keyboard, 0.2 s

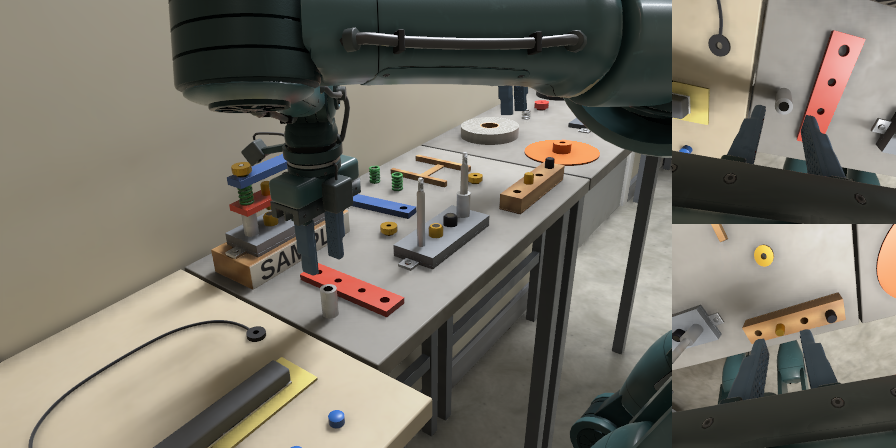R 295 301 1014, 5 98 -17, 74 8 67, 33. L -44 368 640, 0 100 0, 66 0 75, 38. Base. Camera 456, -3 45 89, 100 7 0

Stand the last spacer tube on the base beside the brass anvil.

R> d32 f3 s1 i6 q4 j3 L> d1 f9
